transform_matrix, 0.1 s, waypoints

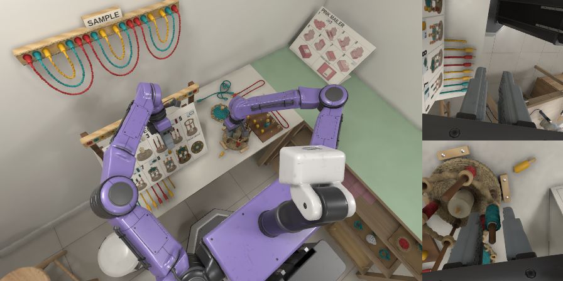R 438 -249 135, 0 0 -100, 2 100 0, 27. L 470 68 312, -50 1 -87, -87 2 50, 19. Base. Camera 122 215 1096, 31 -33 -89, -59 -80 9
right matrix: -1.000 0.025 0.000 0.438 0.025 1.000 -0.004 -0.249 -0.001 -0.004 -1.000 0.135; gripper: 0.027
left matrix: -0.024 -0.867 -0.498 0.470 -1.000 0.020 0.015 0.068 -0.003 0.499 -0.867 0.312; gripper: 0.019
base: 0.000 0.000 0.000

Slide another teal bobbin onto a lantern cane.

right matrix: -1.000 0.021 0.001 0.439 0.021 1.000 -0.002 -0.250 -0.001 -0.002 -1.000 0.170
left matrix: -0.025 -0.863 -0.505 0.470 -1.000 0.019 0.016 0.067 -0.004 0.505 -0.863 0.313
